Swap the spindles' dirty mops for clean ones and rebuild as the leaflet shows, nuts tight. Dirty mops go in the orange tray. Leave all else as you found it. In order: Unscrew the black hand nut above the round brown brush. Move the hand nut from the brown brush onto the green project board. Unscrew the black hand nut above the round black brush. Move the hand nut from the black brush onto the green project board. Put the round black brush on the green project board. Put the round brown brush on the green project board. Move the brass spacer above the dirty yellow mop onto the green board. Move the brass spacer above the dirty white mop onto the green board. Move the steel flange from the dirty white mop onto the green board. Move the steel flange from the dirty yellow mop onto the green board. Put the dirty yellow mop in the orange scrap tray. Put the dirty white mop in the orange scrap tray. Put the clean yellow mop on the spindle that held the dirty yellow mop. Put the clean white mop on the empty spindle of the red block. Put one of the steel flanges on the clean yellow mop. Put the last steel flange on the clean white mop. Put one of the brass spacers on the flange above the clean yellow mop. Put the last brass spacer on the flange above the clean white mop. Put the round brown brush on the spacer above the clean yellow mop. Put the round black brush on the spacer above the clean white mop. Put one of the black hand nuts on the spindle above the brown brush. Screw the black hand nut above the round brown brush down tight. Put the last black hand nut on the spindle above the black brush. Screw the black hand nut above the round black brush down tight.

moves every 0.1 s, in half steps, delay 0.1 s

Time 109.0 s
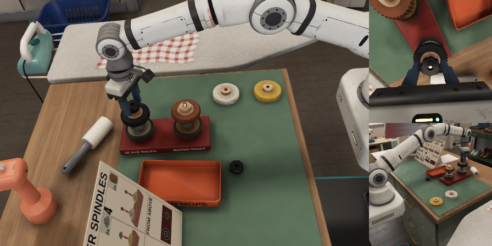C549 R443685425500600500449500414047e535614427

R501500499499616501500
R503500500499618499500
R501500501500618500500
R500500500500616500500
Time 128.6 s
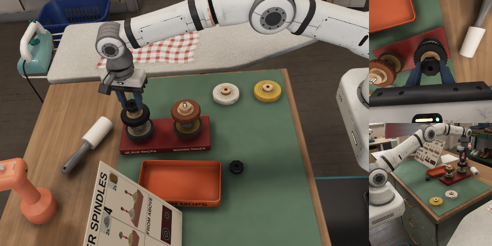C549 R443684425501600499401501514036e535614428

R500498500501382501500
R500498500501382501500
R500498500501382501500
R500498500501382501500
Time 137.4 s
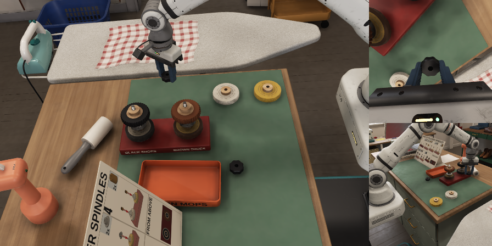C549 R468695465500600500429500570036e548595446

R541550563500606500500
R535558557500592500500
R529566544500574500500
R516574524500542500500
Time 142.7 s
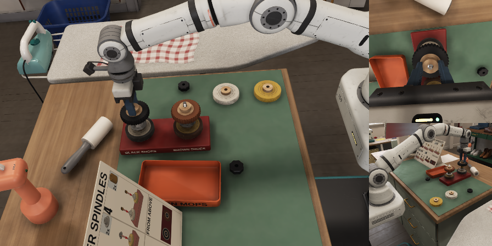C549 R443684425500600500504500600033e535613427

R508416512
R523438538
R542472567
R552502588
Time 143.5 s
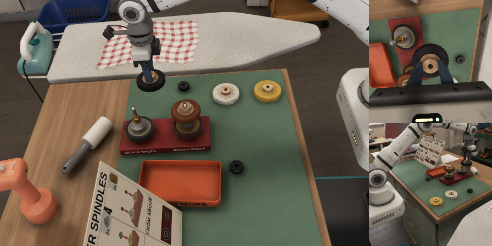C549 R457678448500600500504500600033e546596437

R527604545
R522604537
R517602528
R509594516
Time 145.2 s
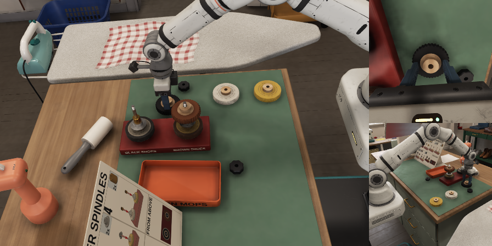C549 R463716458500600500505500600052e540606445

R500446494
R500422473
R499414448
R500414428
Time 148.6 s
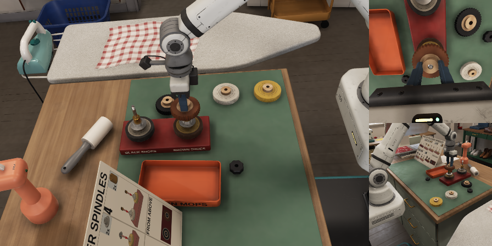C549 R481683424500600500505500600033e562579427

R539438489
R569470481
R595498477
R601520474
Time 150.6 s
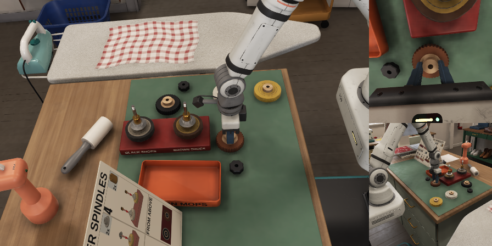C549 R512716416500600500505500600033e562579422

R500492500
R499470501
R496446504
R479422513
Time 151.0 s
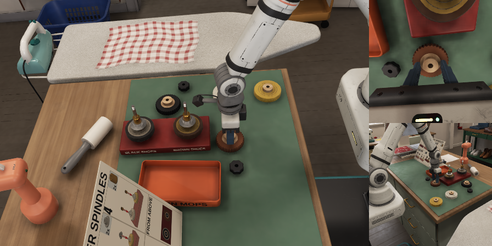C549 R511714416500600500505500600043e564578422

R458410522
R435414529
R419430530
R405458523
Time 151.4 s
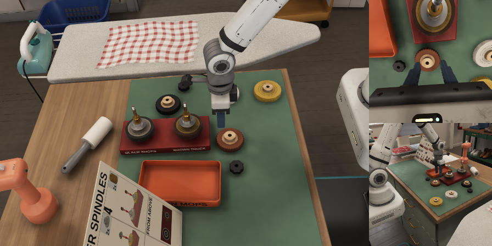C549 R503696420500600500505500600043e570573425

R400482517
R416500508
R443504503
R474502501
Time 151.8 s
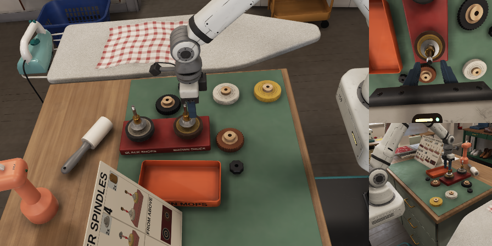C549 R484691424500600500505500600043e561580427

R491500502
R499500501
hold
R501502499
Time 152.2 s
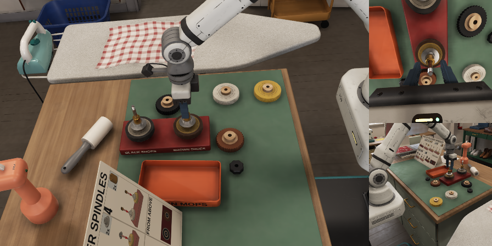C549 R481691424500600500505500600043e559582427

R501514499
R500528500
R499534499
R500530500
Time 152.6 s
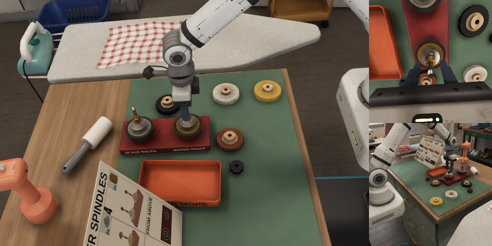C549 R481694424500600500505500600043e557583427

R501516499
hold
R500500500
hold
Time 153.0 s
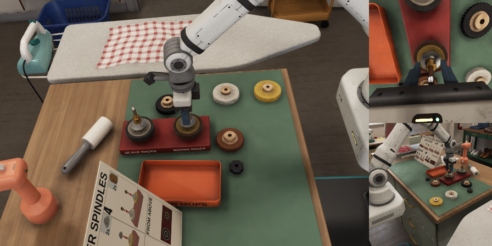C549 R481698424500600500505500600043e556585427

R500500500500500500460
R500500500500500500460
R500500500500500500461
hold
hold
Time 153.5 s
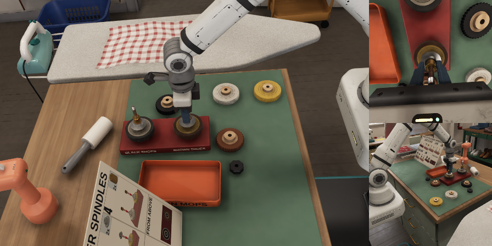C549 R481698424500600500505500600022e556585427

hold
R500494500
R500472500
R500442500
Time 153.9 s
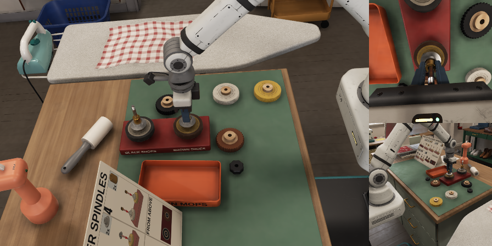C549 R481698424500600500505500600021e556585427

R503412500
R504400502
R518416511
R536444522
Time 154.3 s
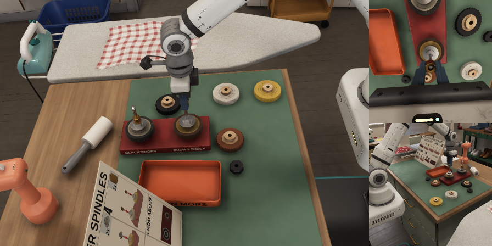C549 R481682424499600500505500600021e562579427

R563484537
R581518548
R577556547
R563582537
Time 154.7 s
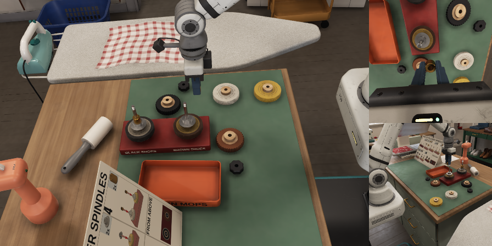C549 R492678431499600500505500600021e573571430

R551600530
R542604526
R536602522
R526600514500498500500
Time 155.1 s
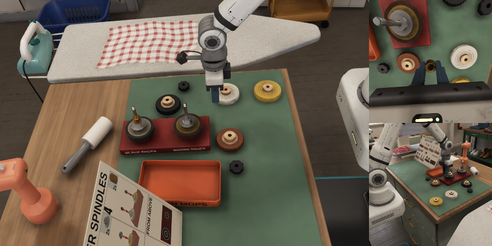C549 R504697438500600500505500600021e570573433

R514592506
R505580503
R501558501
R500536500
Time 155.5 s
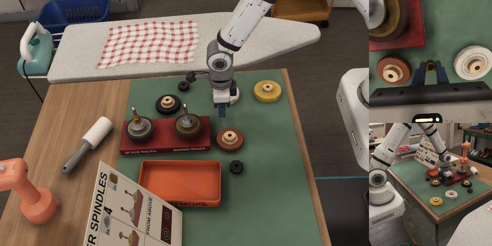C549 R508716440500600500504500600021e560581435

R500516500
hold
hold
R500502500500500500521
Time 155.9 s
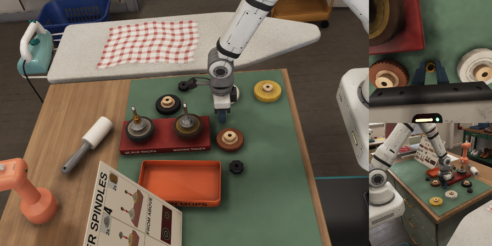C549 R508721440500600500504500600021e557584436

R500500500
hold
R500494500
R500470500
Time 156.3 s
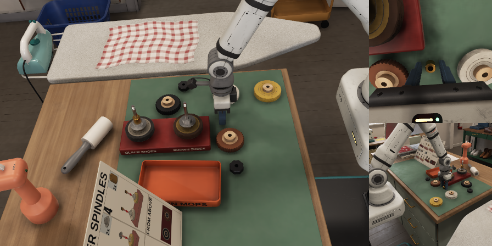C549 R508721440500600500504500600041e557584436

R497444497
R484428482
R462428464
R439440444
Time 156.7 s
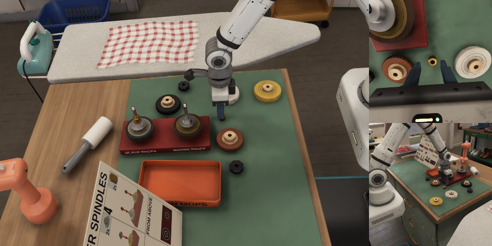C549 R505709438499600500504500600042e563579434

R423454435
R410458439
R402458451
R397458472
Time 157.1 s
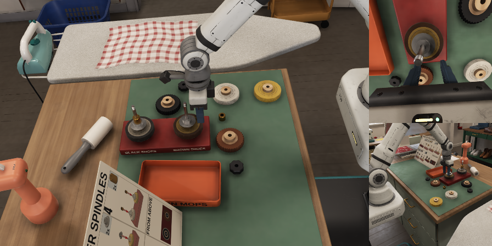C549 R488699426500600500504500600042e561580428

R394460490
R389466503
R386474508
R386488508
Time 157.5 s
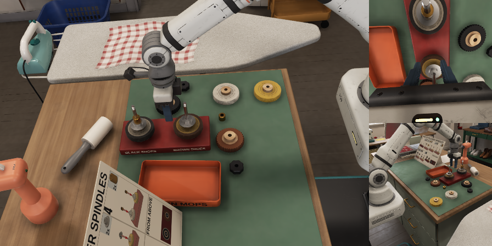C549 R466691424500600500504500600042e551590426

R391498507
R413506505
R440506502
R470502503
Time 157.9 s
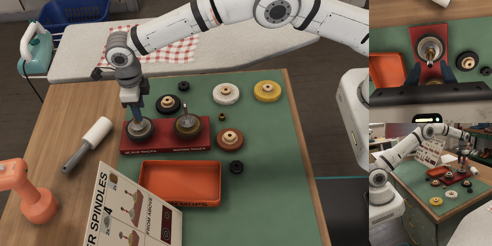C549 R445691425501600500504500600042e537609427

R490500501
R500500500500502500500
hold
hold
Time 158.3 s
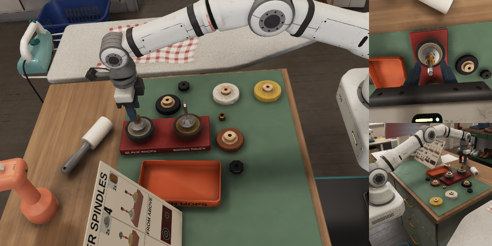C549 R443691425500600500504500600042e534615427

R500514500
R501528499
R501534499
R500528500
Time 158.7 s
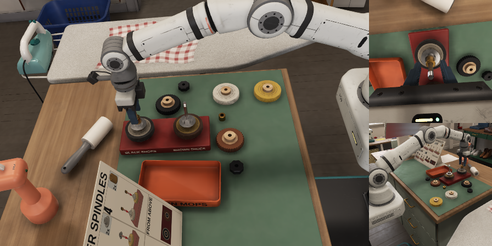C549 R443695425500600500504500600042e534616427

R500516500
hold
hold
hold
hold
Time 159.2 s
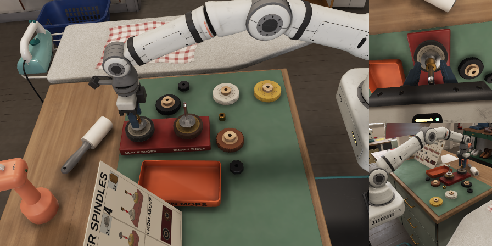C549 R443698425500600500504500600042e533617427

R500498500501500501460
R500498500501500501460
R500498500500500500460
R501500501
R501500501500500500468
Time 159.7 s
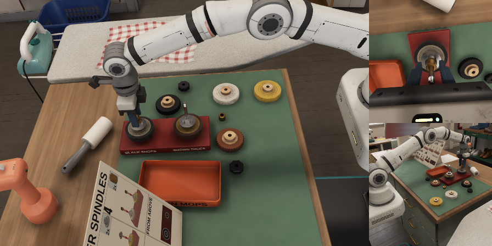C549 R443698425500600500504500600032e533617427

hold
hold
hold
R500496500
R500472500
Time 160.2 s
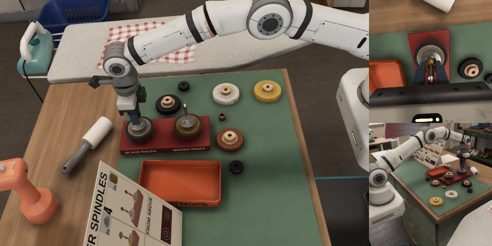C549 R443698425500600500504500600021e533617427

R500442500
R501412499
R503400503
R502414520
